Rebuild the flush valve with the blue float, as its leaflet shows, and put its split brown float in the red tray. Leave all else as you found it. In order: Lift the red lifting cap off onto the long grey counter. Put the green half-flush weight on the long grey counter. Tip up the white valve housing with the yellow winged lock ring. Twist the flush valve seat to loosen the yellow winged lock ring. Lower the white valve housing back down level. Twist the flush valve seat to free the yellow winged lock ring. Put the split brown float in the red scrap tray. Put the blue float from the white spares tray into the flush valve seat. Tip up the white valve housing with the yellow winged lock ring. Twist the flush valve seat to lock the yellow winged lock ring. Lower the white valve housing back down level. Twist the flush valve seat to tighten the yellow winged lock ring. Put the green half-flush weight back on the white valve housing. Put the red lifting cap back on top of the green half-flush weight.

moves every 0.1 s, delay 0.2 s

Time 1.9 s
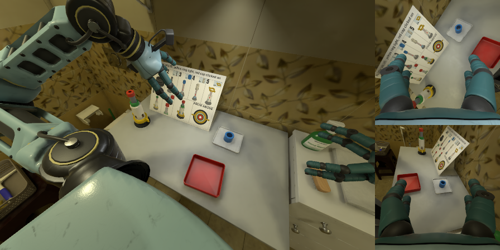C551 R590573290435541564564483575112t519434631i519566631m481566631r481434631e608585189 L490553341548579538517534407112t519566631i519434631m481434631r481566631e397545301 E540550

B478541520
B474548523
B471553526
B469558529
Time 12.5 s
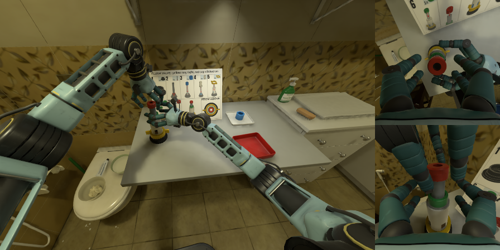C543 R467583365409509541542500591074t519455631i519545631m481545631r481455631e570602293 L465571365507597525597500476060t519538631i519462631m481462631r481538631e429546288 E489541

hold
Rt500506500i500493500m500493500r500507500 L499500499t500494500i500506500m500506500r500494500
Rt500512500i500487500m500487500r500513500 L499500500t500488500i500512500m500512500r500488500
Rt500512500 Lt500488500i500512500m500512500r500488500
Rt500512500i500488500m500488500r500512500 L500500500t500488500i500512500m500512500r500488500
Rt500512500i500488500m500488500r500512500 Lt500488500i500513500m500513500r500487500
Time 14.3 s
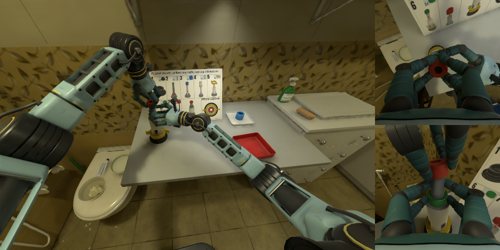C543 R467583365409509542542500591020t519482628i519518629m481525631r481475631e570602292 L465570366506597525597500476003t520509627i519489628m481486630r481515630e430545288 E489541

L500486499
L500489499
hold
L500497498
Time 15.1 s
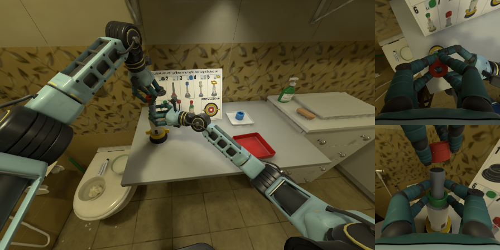C543 R467583365409509541542500591020t519482629i519518629m481525631r481475631e570602292 L465565366506597525597500476004t520510628i519489628m481486630r481516630e432541287 E489541

Rt500501500i500501500m500501500r500501500 L496500474
Rt500498500i500502500m500502500r500498500 L493500456
Rt500496500i500504500m500504500r500496500 L490504442499501500500t498490495i500520489m500524487r500473486e444511482
Rt500488501i500512501m500509500r500490500 L490513435498505501500t498488494i500523487m500527485r500470484e442510477
R501499498t500475502i500526501m500522500r500478500 L490525434495508501500t498486492i500526484m500530482r500468481e448512476
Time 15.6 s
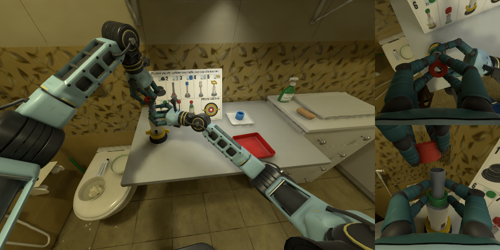C543 R467583365409509541542500591025t519480629i519521630m481528631r481473631e570602292 L464565359506596526597500476004t520510628i519489628m481486630r481516630e420545285 E489541

R509499494i500522501m500516500r500484500 L492538439493513502500
R520499490t500486501 L493548447491516503500
R535497485500500499500 L495556454490517503500t498486493i500526484m500531481r500467480
R546493481499499497500 L496561459491517503500i500527484
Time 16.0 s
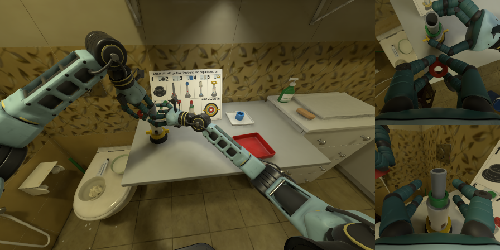C542 R468583365409509542542500591068t519457631i519542631m481544631r481456631e573602292 L461572340507597524595501468003t520509627i519490628m481486630r481516630e405550278 E489541

R553484479498498493500t500499500 L498564465492515503500r500466480
R554476478496497489500e545481495 L498567470493513502500
R554469480495496486500 L498568477494510502500
R553465481493495484500 L498569483496508501500
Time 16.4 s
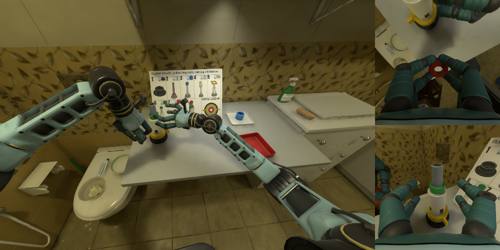C542 R481581359410513541541500591074t519455631i519545631m481546631r481455631e586600288 L459590328506599514588501452003t520509627i519490628m481486630r481516630e399559273 E489541

R552464482493495484500 L499564489
R548465483493496484500 L500557493499503500500
R540471486495497487500 L500545496
R530478489496497490500 L500534497
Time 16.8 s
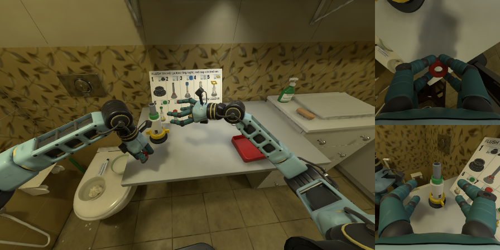C542 R497572354411529536538500593074t519454631i519545631m481546631r481454631e597590289 L459611323506599510584500445002t520509627i519490628m481486630r481516630e397568270 E489541

R519486493 L500520498500500500500
Lt498489494i500523487m500527484r500470483
Lt498493497i500517492m500521490r500476489
R501498499500500499500 L500502499t498492496i500518490m500523488r500475487
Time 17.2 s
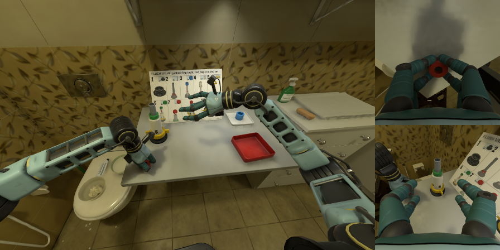C542 R506566351414540532535500594074t519454631i519545631m481546631r481454631e601585289 L459621323506599509583500445003t520509627i519490628m481486630r481516630e397571269 E489541

Lt498489494i500522487m500527485r500471484
Lt498486493i500526485m500530482r500468482
R499500499 Lt499486493i500526484m500531481r500467481
Lt499496497i500515492m500520489r500478489
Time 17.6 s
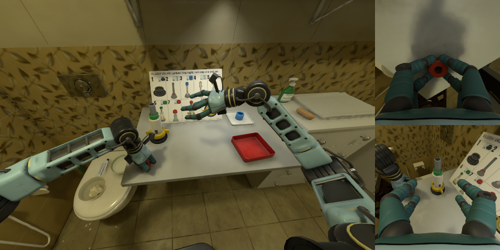C542 R507565351414541532535500594074t519454631i519545631m481546631r481454631e601584290 L459621323506599509583500445003t520509627i519490628m481486630r481516630e397571269 E489541

Lt499515503i500491501m500495499r500503499
Lt498529504i500472503m500476501r500522501
L500502499t498529504i500469503m500472501r500526501
Lt499521501i500471501m500471501r500528501
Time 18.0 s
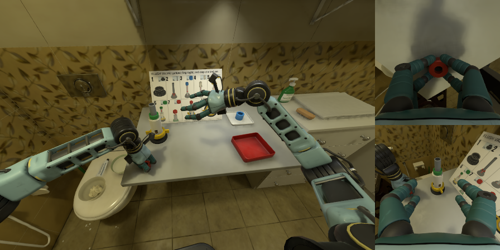C542 R507565351415541532535500594074t519454631i519545631m481546631r481454631e601584290 L459622323506599509583500445022t520521630i519483629m481482629r481518629e397571269 E489541

Lt500508500i500487500m500476500r500524500
Li500497500m500482499r500519499
L500500499t500499500r500514499
L498488497i500502500
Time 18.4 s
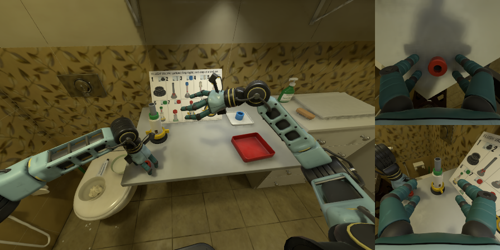C542 R507565351415541532535500594074t519454631i519545631m481546631r481454631e601584290 L458622323506599509583500445067t519541631i519458631m481454630r481544630e397571269 E489541

L495473496m500498500r500503500
L492453497502501498500m500506501r500494501
L489441501504503496500m500510501r500489501
L489438511508505492500m500510501
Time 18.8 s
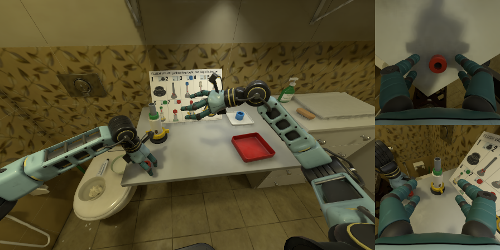C543 R507565351414541532535500594074t519454631i519545631m481546631r481454631e601584289 L457616322506599509583500445064t519540631i519460631m481449630r481551630e396569268 E489541

L489442521512507489500m500507501r500493501
L492452530515509486500
L493462535517510484500
L495471538518511483500
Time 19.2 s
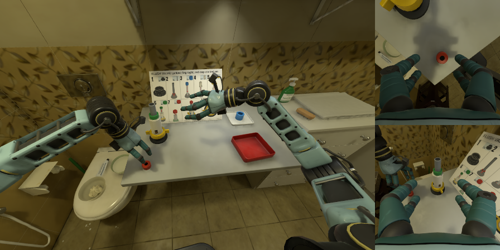C542 R507565351414541532535500594074t519454631i519545631m481546631r481454631e601584290 L455598328517597518579498439064t519540631i519460631m481459631r481541631e392563266 E489541

L495476540519510483500
L495479540519510483500
L495480540519510483500
L496480540519510483500
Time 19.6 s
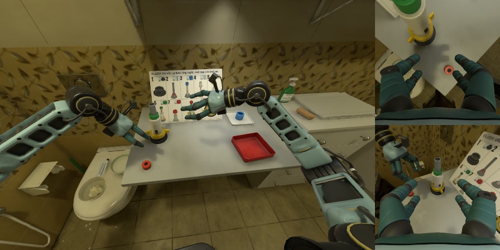C542 R507565351415541532535500594074t519454631i519545631m481546631r481454631e601584290 L454590340536588532571496430064t519540631i519460631m481460631r481540631e390564263 E489541

L496481540519510483500
L497483535517509485500
L497486529514507488500
L498491520510505491500
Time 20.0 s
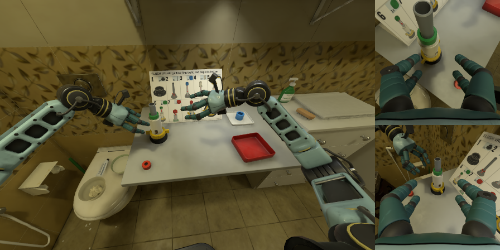C542 R507565351415541532535500594074t519454631i519545631m481546631r481454631e602584289 L453584352554573542563498422064t519540631i519460631m481460631r481540631e391567264 E489541

L499494512
L500497505504501497500
hold
hold
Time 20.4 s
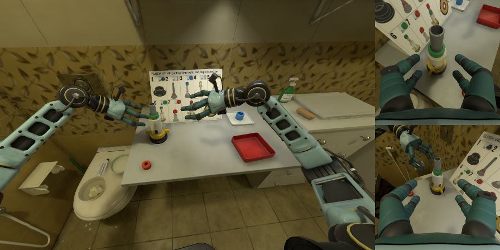C543 R507565350415541532535500594074t519454631i519545631m481546631r481454631e602584289 L453581358562565545559500419064t519540631i519460631m481460631r481540631e393569265 E489541

hold
hold
L509504506
L518507514
L527507520
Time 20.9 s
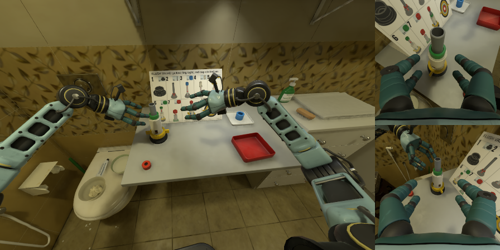C542 R507565350415541532535500594074t519454631i519545631m481546631r481454631e602584289 L453581358562564546559500419064t519540631i519460631m481460631r481540631e393570265 E489541

L532504523
L530502521
L525500517
L517499511
